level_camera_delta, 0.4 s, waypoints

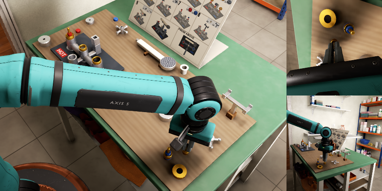R 133 734 405, 0 100 0, -93 0 38, 5. Camera 790, 1 78 63, 100 -1 0

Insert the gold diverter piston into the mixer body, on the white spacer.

R455434551500500500495
